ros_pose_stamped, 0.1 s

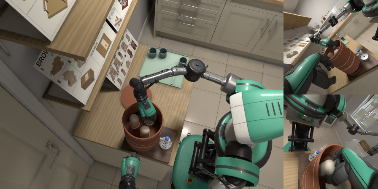R 482 17 319, 0 -1 -100, -73 68 0, 32, tips 15 14 124, 15 79 126, 6 44 74, -9 40 65, -21 39 59. L 486 298 389, 19 -25 -95, -4 97 -26, 24, tips 15 -27 124, 23 -67 125, 6 -66 125, -10 -40 66, -22 -40 59. Base. Camera 382 484 1556, 13 -42 -90, -96 -29 0
right_pose: {position: {x: 0.4820, y: 0.0170, z: 0.3186}, orientation: {x: 0.401, y: -0.916, z: 0.003, w: 0.001}}
right_gripper: {position: 0.0322}
right_thumb: {thumb_x: 0.0154, thumb_y: 0.0143, thumb_z: 0.1245}
right_index: {index_x: 0.0149, index_y: 0.0793, index_z: 0.1255}
right_middle: {middle_x: 0.0063, middle_y: 0.0437, middle_z: 0.0739}
right_ring: {ring_x: -0.0095, ring_y: 0.0398, ring_z: 0.0654}
right_little: {little_x: -0.0215, little_y: 0.0394, little_z: 0.0591}
left_pose: {position: {x: 0.4855, y: 0.2984, z: 0.3889}, orientation: {x: -0.031, y: 0.987, z: -0.128, w: 0.092}}
left_gripper: {position: 0.0241}
left_thumb: {thumb_x: 0.0148, thumb_y: -0.0273, thumb_z: 0.1240}
left_index: {index_x: 0.0234, index_y: -0.0667, index_z: 0.1252}
left_middle: {middle_x: 0.0062, middle_y: -0.0661, middle_z: 0.1254}
left_ring: {ring_x: -0.0101, ring_y: -0.0401, ring_z: 0.0659}
left_little: {little_x: -0.0217, little_y: -0.0396, little_z: 0.0590}
base: {forward: 0.0000, left: 0.0000, turn_left: 0.000}

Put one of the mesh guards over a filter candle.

right_pose: {position: {x: 0.4812, y: 0.0168, z: 0.3181}, orientation: {x: 0.494, y: -0.869, z: 0.003, w: 0.001}}
right_gripper: {position: 0.0286}
right_thumb: {thumb_x: 0.0154, thumb_y: 0.0183, thumb_z: 0.1245}
right_index: {index_x: 0.0159, index_y: 0.0793, index_z: 0.1255}
right_middle: {middle_x: 0.0063, middle_y: 0.0440, middle_z: 0.0743}
right_ring: {ring_x: -0.0095, ring_y: 0.0399, ring_z: 0.0658}
right_little: {little_x: -0.0212, little_y: 0.0394, little_z: 0.0584}
left_pose: {position: {x: 0.4848, y: 0.2980, z: 0.3884}, orientation: {x: -0.031, y: 0.987, z: -0.128, w: 0.092}}
left_gripper: {position: 0.0238}
left_thumb: {thumb_x: 0.0150, thumb_y: -0.0280, thumb_z: 0.1240}
left_index: {index_x: 0.0234, index_y: -0.0666, index_z: 0.1252}
left_middle: {middle_x: 0.0061, middle_y: -0.0661, middle_z: 0.1254}
left_ring: {ring_x: -0.0102, ring_y: -0.0402, ring_z: 0.0660}
left_little: {little_x: -0.0210, little_y: -0.0397, little_z: 0.0585}
base: {forward: 0.0000, left: -0.0001, turn_left: 0.000}
